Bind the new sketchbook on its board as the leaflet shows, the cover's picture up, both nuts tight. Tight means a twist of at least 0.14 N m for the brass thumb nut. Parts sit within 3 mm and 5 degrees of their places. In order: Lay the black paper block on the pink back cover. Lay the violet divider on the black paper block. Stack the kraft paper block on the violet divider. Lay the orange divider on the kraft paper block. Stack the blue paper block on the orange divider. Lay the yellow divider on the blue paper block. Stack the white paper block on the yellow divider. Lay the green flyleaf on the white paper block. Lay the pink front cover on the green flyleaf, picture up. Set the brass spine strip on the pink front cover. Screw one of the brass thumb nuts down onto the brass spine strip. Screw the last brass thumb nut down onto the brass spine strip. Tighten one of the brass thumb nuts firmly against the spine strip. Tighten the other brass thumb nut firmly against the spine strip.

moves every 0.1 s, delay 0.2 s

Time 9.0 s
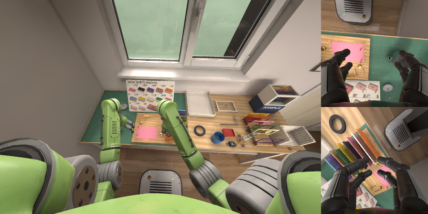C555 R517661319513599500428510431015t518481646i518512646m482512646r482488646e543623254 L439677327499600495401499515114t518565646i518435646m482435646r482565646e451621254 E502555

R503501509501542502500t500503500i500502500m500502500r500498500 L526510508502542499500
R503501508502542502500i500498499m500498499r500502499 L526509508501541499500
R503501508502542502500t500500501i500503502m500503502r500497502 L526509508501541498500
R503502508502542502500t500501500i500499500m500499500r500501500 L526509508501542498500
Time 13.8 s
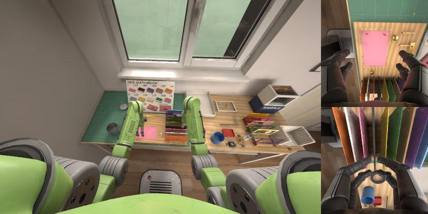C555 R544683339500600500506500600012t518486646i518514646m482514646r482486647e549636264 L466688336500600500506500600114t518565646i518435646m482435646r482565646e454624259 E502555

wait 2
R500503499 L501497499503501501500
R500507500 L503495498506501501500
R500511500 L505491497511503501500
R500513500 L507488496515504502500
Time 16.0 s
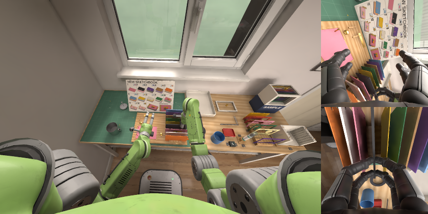C555 R544682339500600500506500600000t518493645i518507646m482507645r482493645e549634264 L480663335503549587532417546114t518565646i518435646m482435646r482565646e430630219 E502555

R482453505497500502500e495465517 Le498502500
R476462511494501505500
R466475519490502508500
R459488524487502511500 L500501500
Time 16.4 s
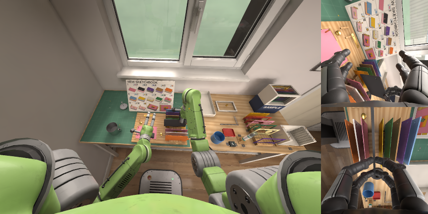C555 R538665341499600498506502600000t518493645i518507646m482507645r482493645e547623271 L481663334504542591533414539114t518565646i518435646m482435646r482565646e429632219 E502555

R455497522485502513500
R454502517484502513500 L500500502
R454505512485503513500 L500503507
R456505508487503512500 L501506513
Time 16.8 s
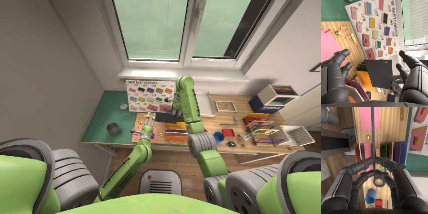C555 R521661349484597480507522597000t518493645i518507646m482507645r482493645e542615289 L481663334504543590533414539114t518565646i518435646m482435646r482565646e429632219 E502555

R466504504490502510500 L502509520
R477503502493501508500 L502511523
R488502501497501505500 L502508518
L501505509
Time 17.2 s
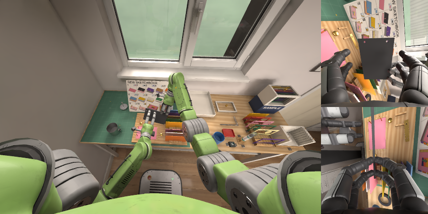C555 R504663352470588463505540591000t518493645i518507646m482507645r482493645e539614300 L481666341504542590533414539114t518565646i518435646m482435646r482565646e436635222 E502555

L501501502
L500500499
R500499498
R500499499
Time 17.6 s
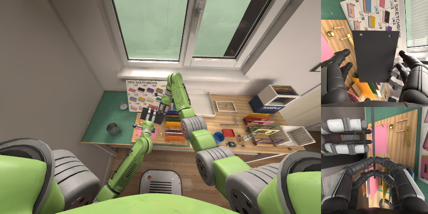C555 R502663352467586462505542591000t518493645i518507646m482507645r482493645e538615300 L481668345504542590533414539114t518565646i518435646m482435646r482565646e437636223 E502555

hold
hold
hold
hold
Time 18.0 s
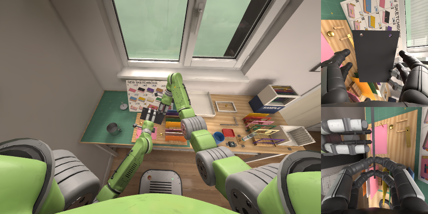C555 R502663352467587462505542591000t518493645i518507646m482507645r482493645e538615301 L481668345504543590533414539114t518565646i518435646m482435646r482565646e438636223 E502555

L501500501
L501501503
L501502507
L501502509499500500500t500496500i500503500m500503500r500497500
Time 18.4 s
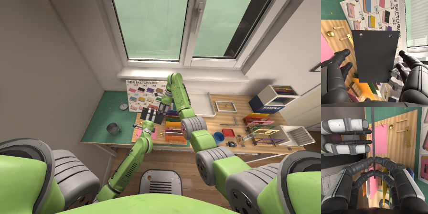C555 R502663352467587462505542591000t518493645i518507646m482507645r482493645e538615301 L482669346504543590533414539114t518565646i518435646m482435646r482565646e438636224 E502555

L501501507t500494500i500505500m500505500r500495500
L501500503i500505500m500505500r500495500
Lt500497500i500505500m500505500r500495500
Li500501500m500506500r500494500
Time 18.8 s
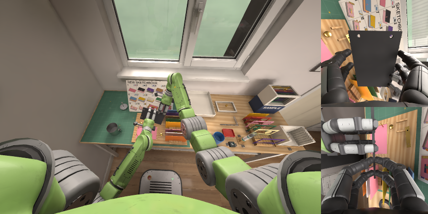C555 R502663352467587462505542591000t518493645i518507646m482507645r482493645e538615300 L482670349504543590533414540105t518560646i518439646m482439646r482561646e440637226 E502555

Lt500500501i500505501m500504501r500496501
Lt500497502i500510502m500509502r500491502
hold
Li500508501m500508501
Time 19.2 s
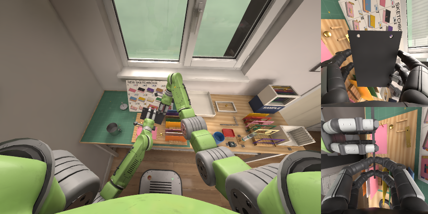C555 R502663352467587462505542591000t518493645i518507646m482507645r482493645e538615301 L482670349504543590533414540103t518560647i518441647m482441647r482560646e440637226 E502555

Lt500496500i500507501m500507501
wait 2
Rt500514492i500477487m500478488r500522488
Rt500501500i500499500m500499500r500501500
Rt500499500i500501500m500501500r500499500
Rt500499500i500501500m500501500r500499500
Rt500498499i500501499m500501499r500499499
Rt500498499i500502499m500502499r500498499
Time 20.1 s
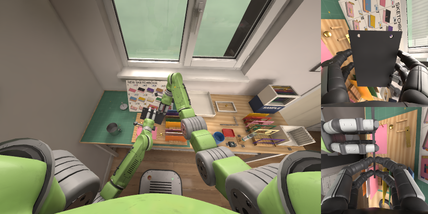C555 R502663352467587462505542591003t518491646i518509647m482509646r482490646e538615301 L482670349504543590533414540102t518559647i518441647m482441647r482559647e440637226 E502555

hold
Rt500500501i500501500m500501500r500499500
R502497500t500501500 L500500499
R504494501t500500501i500502501m500502501r500498501 L498500500
R511491505502500498500t500498501i500503501m500502501 L494499502500499499500
R521490508505499496500t500497501m500503501r500498501e505484500 L487498505499499499500e502501500
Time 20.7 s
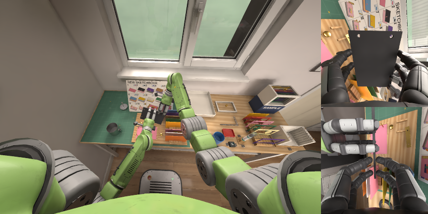C555 R502663353467587462505542591006t518489645i518511646m482511646r482488645e538614301 L482670349504543590533414540102t518559647i518441647m482441647r482559647e440637226 E502555

R533492511509498493500 L484501504494498499500
R542497512513498490500r500499500 L484506501488497499500
R547504512514498488500r500499500 L489512495481496499500
R548507512515498487500 L494515491476494498500
